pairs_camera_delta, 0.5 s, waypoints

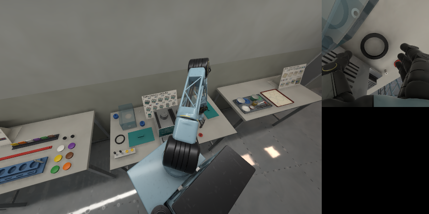R 394 167 1254, 1 63 78, 82 44 -36, 132, tips 0 -79 175, 30 76 178, 0 76 178, -30 76 178. Base. Camera 1158, 0 -63 -78

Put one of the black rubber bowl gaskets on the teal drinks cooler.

position x=+0 y=+23 z=+27 grip=-11 thumb thumb_x=+0 thumb_y=+6 thumb_z=+0 index index_x=+0 index_y=-5 index_z=+0 middle middle_x=+0 middle_y=-5 middle_z=+0 ring ring_x=+0 ring_y=-5 ring_z=+0 | base forward=+0 left=+0 turn_left=+0.0
